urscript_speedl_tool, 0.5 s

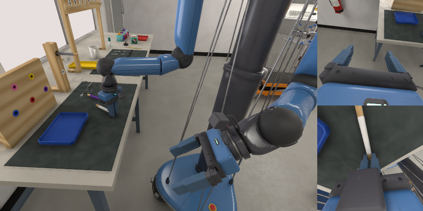R -197 471 603, 0 100 0, 54 1 84, 11. L 56 331 223, -82 57 -5, 2 11 99, 94. Base. Camera 489, 2 57 82, 100 -4 0

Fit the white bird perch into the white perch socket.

speedl(in_tool([0.000, 0.000, -0.076, 0.00, 0.00, 0.00]), a=5) # right
rq_move(255) # right
speedl(in_tool([0.000, 0.000, 0.000, 0.00, 0.00, 0.00]), a=5) # left
rq_move(0) # left
set_base([0.000, 0.000, 0.000])
